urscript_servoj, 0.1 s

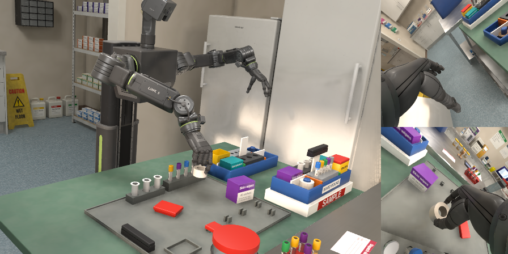R joints 104 55 -123 81 71 -45 55, 633 -387 96, 0 0 -100, 96 -28 0, 25, tips 13 13 105, 12 62 105, 6 38 53, -9 35 47, -18 35 43. L joints 128 87 -113 123 78 -72 37, 456 359 229, 0 0 -100, -100 0 0, 81, tips 13 10 103, 18 -89 104, 3 -90 105, -11 -90 102, -24 -88 86. Torso joints 727. Base. Camera 1240 -1399 552, -53 81 -27, 82 57 9
servoj([1.8237, 0.9595, -2.1400, 1.4069, 1.2324, -0.7791, 0.9639]) # right
rq_move(177) # right
set_thumb([0.013, 0.013, 0.105]) # right
set_index([0.012, 0.062, 0.105]) # right
set_middle([0.006, 0.038, 0.053]) # right
set_ring([-0.009, 0.035, 0.047]) # right
set_little([-0.018, 0.035, 0.043]) # right
servoj([2.2380, 1.5213, -1.9749, 2.1407, 1.3583, -1.2495, 0.6544]) # left
rq_move(0) # left
set_thumb([0.013, 0.010, 0.103]) # left
set_index([0.018, -0.089, 0.104]) # left
set_middle([0.003, -0.090, 0.105]) # left
set_ring([-0.011, -0.090, 0.102]) # left
set_little([-0.024, -0.088, 0.086]) # left
set_torso([0.727])
set_base([0.000, 0.000, 0.0000])

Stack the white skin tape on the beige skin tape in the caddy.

servoj([1.8431, 0.9581, -2.1334, 1.4257, 1.2421, -0.7987, 0.9510]) # right
rq_move(226) # right
set_thumb([0.013, 0.026, 0.102]) # right
set_index([0.014, 0.050, 0.102]) # right
set_ring([-0.009, 0.035, 0.048]) # right
set_little([-0.018, 0.035, 0.042]) # right
